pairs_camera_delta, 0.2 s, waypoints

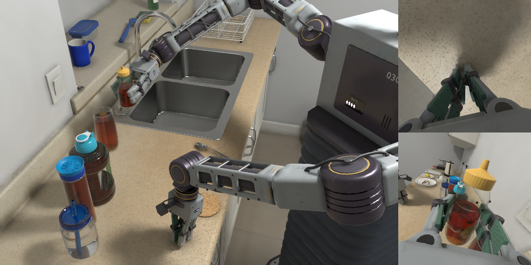R -243 -132 1239, -49 71 -51, -86 -29 41, 56. L -47 288 1068, -9 86 50, -76 -39 52, 10. Camera 893, 0 -80 -60

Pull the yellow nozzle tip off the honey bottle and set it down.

R: position x=+0 y=-1 z=+0 grip=-2 | L: position x=-1 y=+0 z=-1 rotation rx=+0.0 ry=+0.1 rz=-0.1 grip=+16
